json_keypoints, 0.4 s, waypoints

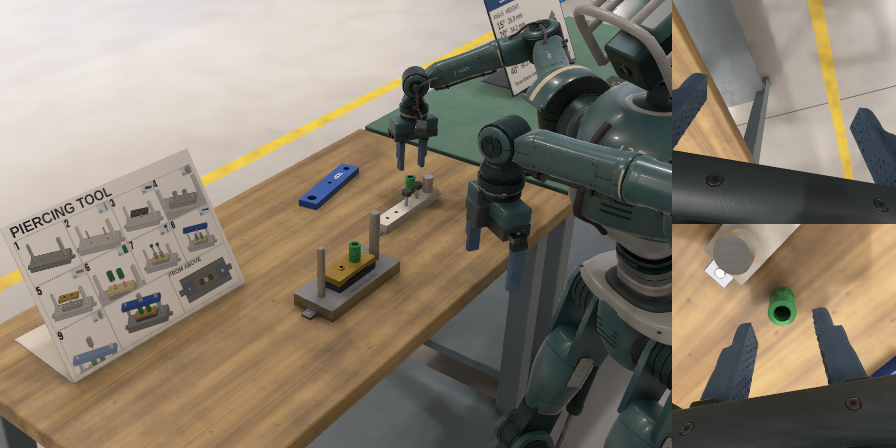R 164 -635 77, 1 0 -100, 100 -1 1, 43. L 400 116 300, 0 0 -100, 0 100 0, 110. Base. Camera 1055 1103 1052, -32 -80 -51, -93 37 0
{"right": {"points": [162.5, -635.3, 196.8, 131.9, -634.5, 76.5, 195.4, -635.3, 77.1]}, "left": {"points": [399.9, 116.1, 419.8, 400.0, 181.0, 299.7, 400.2, 51.0, 299.8]}, "base": [0.0, 0.0, 0.000]}

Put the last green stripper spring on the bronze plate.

{"right": {"points": [161.2, -635.0, 151.3, 130.1, -635.5, 31.1, 193.6, -635.8, 31.5]}, "left": {"points": [400.3, 116.4, 419.4, 400.2, 181.3, 299.3, 400.5, 51.3, 299.4]}}
